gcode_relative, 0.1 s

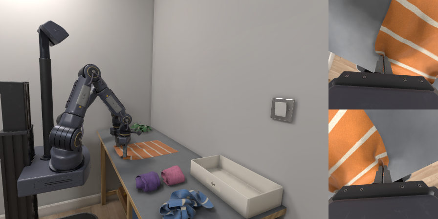R 371 -89 786, 1 1 -100, -47 -88 -1, 3. L 371 103 786, 2 0 -100, 47 -88 1, 2. Base. Camera 87 -1167 1231, 44 89 -14, 90 -44 4

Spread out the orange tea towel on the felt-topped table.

T1 G91 G1 X-2.6 Y-0.2 Z-2.4
T2 G91 G1 X-3.9 Y-0.1 Z-2.8 A0.0 B0.0 C0.0 S2.0
